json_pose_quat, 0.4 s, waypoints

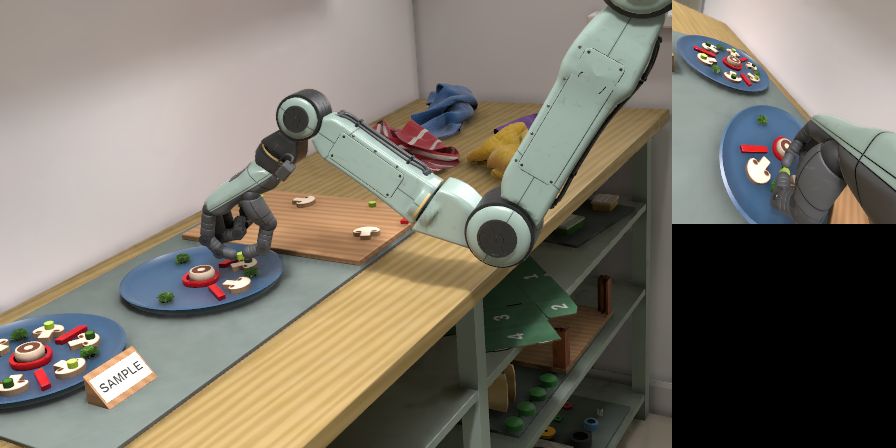R 679 155 51, 3 0 -100, 93 36 3, 1, tips 22 39 128, 25 67 131, 8 53 80, -14 50 71. Base. Camera -275 1278 627, 53 -78 -34, -84 -53 -10
{"arm": {"position": [0.679, 0.155, 0.051], "rotation": [0.010, 0.566, 0.824, 0.009], "gripper": 0.001, "thumb": [0.022, 0.039, 0.128], "index": [0.025, 0.067, 0.131], "middle": [0.008, 0.053, 0.080], "ring": [-0.014, 0.050, 0.071]}, "base": [0.000, 0.000, 0.000]}

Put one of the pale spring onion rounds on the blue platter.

{"arm": {"position": [0.662, 0.179, 0.027], "rotation": [0.007, 0.565, 0.825, 0.009], "gripper": 0.000, "thumb": [0.023, 0.042, 0.127], "index": [0.025, 0.065, 0.129], "middle": [0.008, 0.052, 0.081], "ring": [-0.014, 0.049, 0.072]}, "base": [0.000, 0.000, -0.001]}
